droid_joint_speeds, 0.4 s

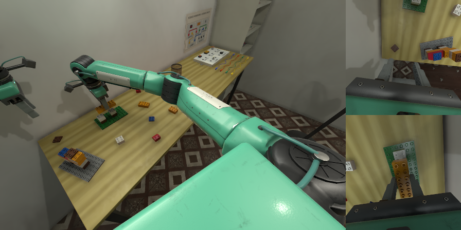R joints 80 4 -71 57 -109 99 -54, 720 12 96, 0 0 -100, 97 24 0, 31. L joints 104 37 -96 82 -80 94 -30, 674 234 213, 0 0 -100, -96 -27 0, 48. Torso joints 518. Base. Camera 125 -39 549, 58 -35 -73, -51 -86 0

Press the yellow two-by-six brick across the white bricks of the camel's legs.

[-0.04, -0.05, -0.04, -0.06, -0.02, -0.06, -0.03, 1.00, 0.00, 0.00, 0.00, 0.00, 0.00, 0.00, 0.00, 0.57, 0.000, 0.000, 0.000, 0.000]
